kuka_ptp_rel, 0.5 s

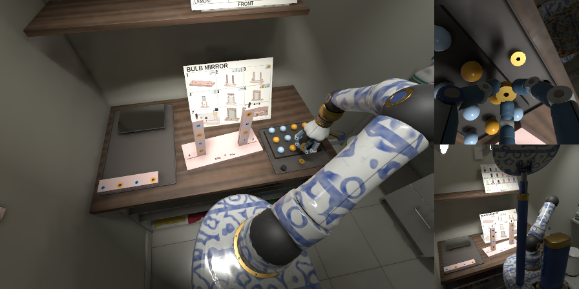R joints 69 43 34 100 -25 52 -140, 393 -307 83, -5 11 -99, -43 90 12, 19, tips 0 -17 146, 14 8 145, -16 10 147. Torso joints 583. Base. Head -10 55. Camera 10 139 756, 56 -10 -82, -17 -99 0

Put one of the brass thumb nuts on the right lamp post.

PTP_REL {A1 -14.34, A2 -1.17, A3 0.79, A4 2.40, A5 2.84, A6 -3.11, A7 17.77}
GRIP(3.5)
SET_thumb({thumb_x 0.0, thumb_y 1.0, thumb_z -1.0})
SET_index({index_x -2.0, index_y -0.1, index_z -1.0})
SET_middle({middle_x 2.0, middle_y -1.0, middle_z -2.0})
